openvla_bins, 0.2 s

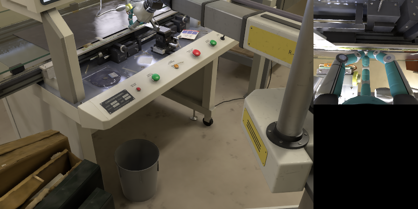R -112 -363 1422, -54 28 79, -82 0 -57, 2, tips 0 -11 146, 11 8 146, -3 2 141. Camera 1432, -3 -82 -58

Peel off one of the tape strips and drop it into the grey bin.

129 128 128 130 127 130 0 128 128 128 128 127 127 128 128 128
